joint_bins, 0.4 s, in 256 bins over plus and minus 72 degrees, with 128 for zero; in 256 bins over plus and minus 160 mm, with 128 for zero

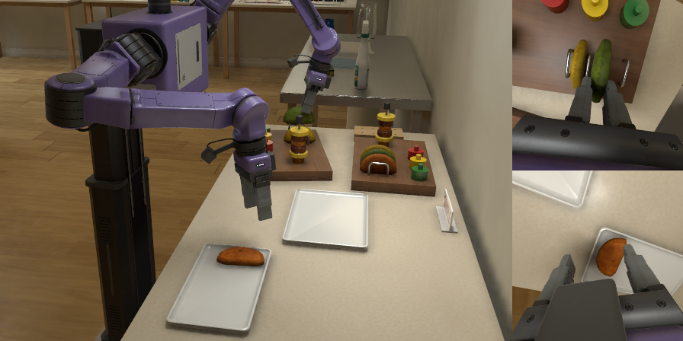R joints 133 94 40 120 -74 -95 22, 421 -417 107, 13 -5 -99, 57 -82 12, 72. L joints 147 8 2 112 10 -58 34, 419 246 135, -25 -7 -97, -27 96 0, 20. Torso joints 811. Base. Camera 672 -1480 649, -21 90 -39, 97 23 1

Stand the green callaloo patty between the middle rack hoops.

124 132 125 116 133 129 145 195 128 128 128 128 128 128 128 51 128 128 128 128
